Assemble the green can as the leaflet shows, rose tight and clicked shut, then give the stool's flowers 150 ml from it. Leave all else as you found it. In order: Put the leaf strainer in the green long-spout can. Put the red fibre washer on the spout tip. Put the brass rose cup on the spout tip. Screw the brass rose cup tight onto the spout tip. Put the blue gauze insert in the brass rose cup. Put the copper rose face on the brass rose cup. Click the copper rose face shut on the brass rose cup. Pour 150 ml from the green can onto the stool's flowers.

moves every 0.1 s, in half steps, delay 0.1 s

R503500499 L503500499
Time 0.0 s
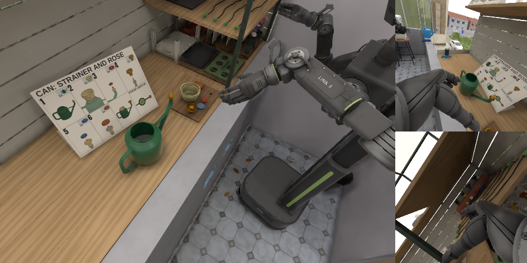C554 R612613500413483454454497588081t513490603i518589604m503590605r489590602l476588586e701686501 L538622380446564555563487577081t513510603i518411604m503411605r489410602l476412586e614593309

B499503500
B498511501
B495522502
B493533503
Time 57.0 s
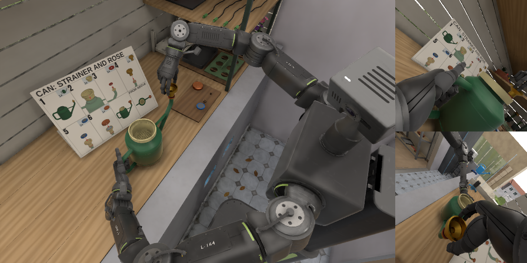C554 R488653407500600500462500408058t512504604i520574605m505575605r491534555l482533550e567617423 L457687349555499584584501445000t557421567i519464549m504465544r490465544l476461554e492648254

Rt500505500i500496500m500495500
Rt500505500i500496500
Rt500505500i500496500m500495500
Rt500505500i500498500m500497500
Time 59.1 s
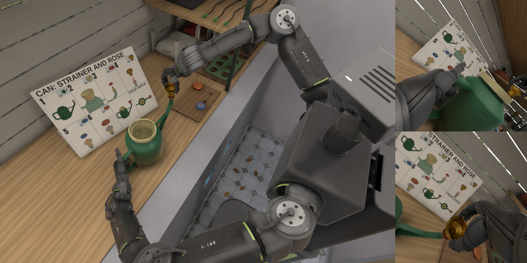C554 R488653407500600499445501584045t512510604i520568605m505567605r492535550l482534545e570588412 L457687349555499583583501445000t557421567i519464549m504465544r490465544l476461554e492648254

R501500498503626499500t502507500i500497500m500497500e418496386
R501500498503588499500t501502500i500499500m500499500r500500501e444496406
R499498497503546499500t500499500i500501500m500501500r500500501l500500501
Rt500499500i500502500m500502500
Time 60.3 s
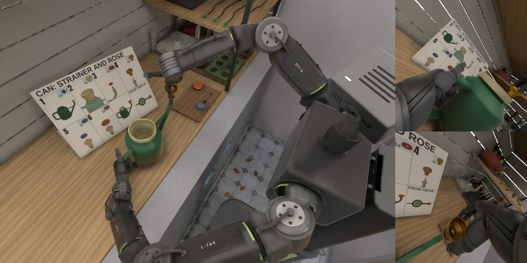C554 R488653407501600500500500600058t512504605i520575606m505574605r492534554l482533549e559587395 L457687349555499583583501445000t557421567i519464549m504465544r490465544l476461554e492648254

R504502500500414500500l500500501e554486570
R504500502499384502500e572502607
R504500502497372501500
R502498501497370501500
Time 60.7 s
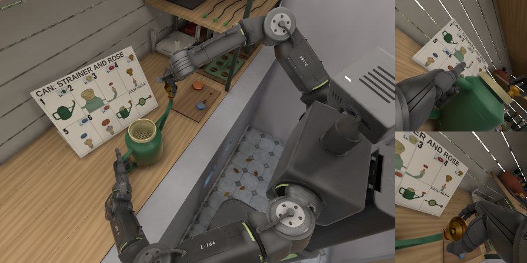C554 R488653407501600500445500583059t512504605i520575606m506575605r492534555l482533550e570586410 L457687349555499583583501445000t557421567i519464549m504465544r490465544l476461554e492648254

R503500499499368502500
R503500499499368502500e562552583
R504500502499370502500
R503500504499370502500
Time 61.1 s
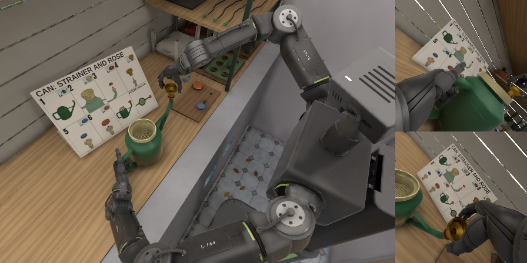C554 R488653406502600501402501519059t512504605i520575606m506575605r492534555l482533550e581594424 L457687349555499583583501445000t557421567i519464549m504465544r490465544l476461554e492648254

R501500503499370502500
R500500504497370501500
R501500503497368501500e453586500
R502502501496368500500e429562471
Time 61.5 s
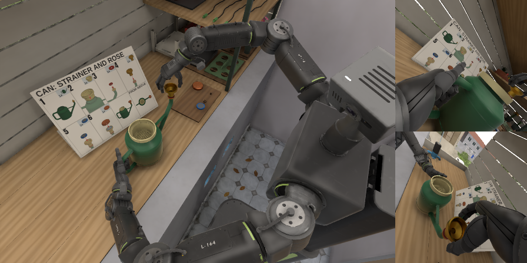C554 R488653407501600502417502445059t512504605i520575606m506575605r492534555l482533550e579611430 L457687349555499584584501445000t557421567i519464549m504465544r490465544l476461554e492648254

R501502498495374502500
R502502496495412502500
R502500496497454501500
R504500497
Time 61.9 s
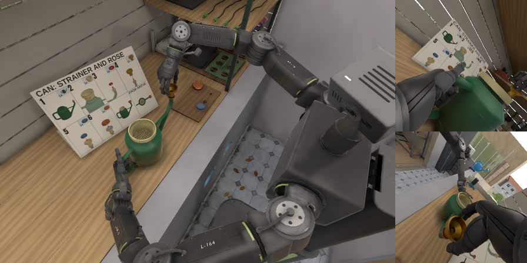C554 R488653407500600500460500408059t512504605i520575606m506575605r492534555l482533550e568617424 L457687349555499584584501445000t557421567i519464549m504465544r490465544l476461554e492648254

Rt500503500i500498500m500497500
Rt500505500i500496500m500495500
Ri500496500
Rt500504500i500496500m500495500
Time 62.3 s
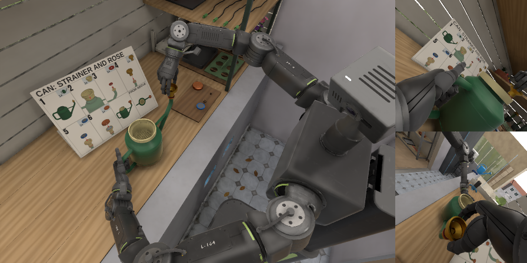C554 R488653407500600500462500408051t513507605i520571606m506571605r492534555l482533550e567617423 L457687349555499583583501445000t557421567i519464549m504465544r490465544l476461554e492648254

Ri500499500m500498500
Rt501515499i499493500m499493499r500500499l500500499
Rt502528494i499487498m499486496r500500497l500500498
Rt503536490i499482497m499482495l501500498
R503500499500506500500t502529492i499486498m500486496l501500498
